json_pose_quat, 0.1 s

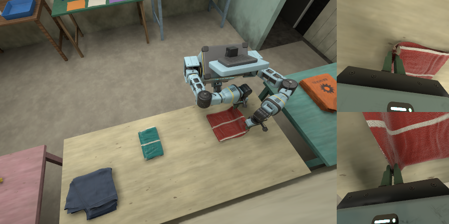R 380 81 867, 8 -4 -100, 18 -98 6, 7. L 568 120 869, 1 -4 -100, 17 -98 4, 8. Base. Camera 1021 -486 2000, -50 1 -86, 9 99 -4
{"right": {"position": [0.380, 0.081, 0.867], "rotation": [0.025, 0.995, 0.093, 0.037], "gripper": 0.007}, "left": {"position": [0.568, 0.120, 0.869], "rotation": [0.020, 0.996, 0.086, 0.002], "gripper": 0.008}, "base": [0.000, 0.000, 0.000]}

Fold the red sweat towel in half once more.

{"right": {"position": [0.382, 0.071, 0.879], "rotation": [0.004, 0.995, 0.092, 0.034], "gripper": 0.005}, "left": {"position": [0.570, 0.109, 0.881], "rotation": [0.000, 0.996, 0.086, 0.000], "gripper": 0.004}}
